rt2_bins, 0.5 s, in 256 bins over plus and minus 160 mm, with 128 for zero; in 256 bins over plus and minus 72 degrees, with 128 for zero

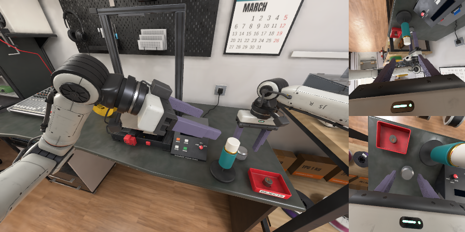R 566 -196 809, 0 1 -100, -5 100 1, 76. L 410 -2 1020, 40 -78 -48, 89 45 0, 80. Base. Camera 157 20 1200, 81 19 -55, 22 -97 0

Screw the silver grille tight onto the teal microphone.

0 129 129 103 128 128 128 127 128 128 128 128 128 128 95 128 128 128
